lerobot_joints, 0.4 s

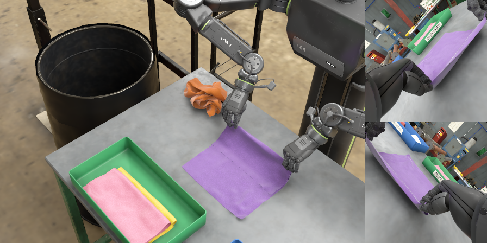R joints 96 37 -124 138 24 -73 105, 403 -72 888, 10 2 -99, 96 26 11, 0, tips 14 32 106, 19 44 106, 3 43 105, -10 38 102, -23 40 92. L joints 77 63 -105 142 21 -67 81, 403 152 889, 11 -2 -99, -96 25 -11, 0, tips 12 -30 105, 16 -42 105, 3 -41 105, -11 -39 103, -23 -40 92. Torso joints 707. Base. Camera 1194 598 1975, -45 -53 -72, -75 66 -1
{"right_j1.pos": 96.0, "right_j2.pos": 37.4, "right_j3.pos": -123.6, "right_j4.pos": 138.3, "right_j5.pos": 23.9, "right_j6.pos": -72.6, "right_j7.pos": 105.3, "right_grip.pos": 0, "right_thumb_x.pos": 14.0, "right_thumb_y.pos": 32.2, "right_thumb_z.pos": 105.5, "right_index_x.pos": 19.2, "right_index_y.pos": 44.2, "right_index_z.pos": 106.1, "right_middle_x.pos": 2.8, "right_middle_y.pos": 42.9, "right_middle_z.pos": 105.5, "right_ring_x.pos": -10.1, "right_ring_y.pos": 38.1, "right_ring_z.pos": 102.3, "right_little_x.pos": -23.3, "right_little_y.pos": 39.9, "right_little_z.pos": 91.6, "left_j1.pos": 76.9, "left_j2.pos": 62.7, "left_j3.pos": -104.9, "left_j4.pos": 142.1, "left_j5.pos": 21.1, "left_j6.pos": -67.2, "left_j7.pos": 81.4, "left_grip.pos": 0, "left_thumb_x.pos": 12.4, "left_thumb_y.pos": -30.5, "left_thumb_z.pos": 104.6, "left_index_x.pos": 16.3, "left_index_y.pos": -41.5, "left_index_z.pos": 105.2, "left_middle_x.pos": 3.5, "left_middle_y.pos": -41.3, "left_middle_z.pos": 104.6, "left_ring_x.pos": -10.7, "left_ring_y.pos": -38.6, "left_ring_z.pos": 102.6, "left_little_x.pos": -22.8, "left_little_y.pos": -39.7, "left_little_z.pos": 91.7, "t1.pos": 707.1, "forward.pos": 0.0, "left.pos": 0.0, "turn_left.pos": 0.0}

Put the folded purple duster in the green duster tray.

{"right_j1.pos": 101.4, "right_j2.pos": 39.0, "right_j3.pos": -121.3, "right_j4.pos": 136.9, "right_j5.pos": 28.7, "right_j6.pos": -69.3, "right_j7.pos": 102.0, "right_grip.pos": 0, "right_thumb_x.pos": 14.4, "right_thumb_y.pos": 51.7, "right_thumb_z.pos": 98.0, "right_index_x.pos": 17.0, "right_index_y.pos": 34.4, "right_index_z.pos": 102.5, "right_middle_x.pos": 3.4, "right_middle_y.pos": 39.2, "right_middle_z.pos": 103.2, "right_ring_x.pos": -10.1, "right_ring_y.pos": 38.6, "right_ring_z.pos": 102.1, "right_little_x.pos": -22.6, "right_little_y.pos": 39.7, "right_little_z.pos": 91.4, "left_j1.pos": 83.1, "left_j2.pos": 62.6, "left_j3.pos": -102.7, "left_j4.pos": 140.2, "left_j5.pos": 28.0, "left_j6.pos": -65.7, "left_j7.pos": 78.4, "left_grip.pos": 0, "left_thumb_x.pos": 13.8, "left_thumb_y.pos": -47.3, "left_thumb_z.pos": 98.6, "left_index_x.pos": 16.2, "left_index_y.pos": -32.6, "left_index_z.pos": 102.2, "left_middle_x.pos": 3.6, "left_middle_y.pos": -38.1, "left_middle_z.pos": 103.0, "left_ring_x.pos": -10.7, "left_ring_y.pos": -38.9, "left_ring_z.pos": 102.5, "left_little_x.pos": -22.7, "left_little_y.pos": -40.4, "left_little_z.pos": 91.7, "t1.pos": 709.3, "forward.pos": 0.0, "left.pos": 0.0, "turn_left.pos": 0.0}
